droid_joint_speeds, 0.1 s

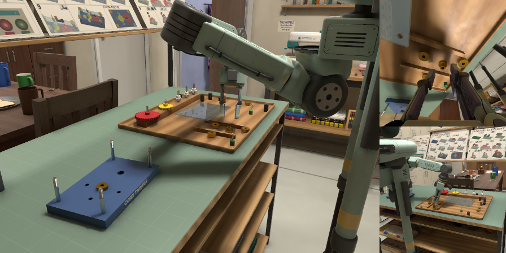R joints -38 114 82 132 58 99 -23, 486 -98 69, -12 35 -93, -94 -34 0, 33. Torso joints 599. Base. Camera 166 795 384, 43 -83 -36, -88 -47 0

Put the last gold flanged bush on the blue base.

[0.00, -0.07, 0.19, 0.13, 0.17, -0.13, -0.06, 0.80, -0.001, 0.000, 0.000, 0.00]
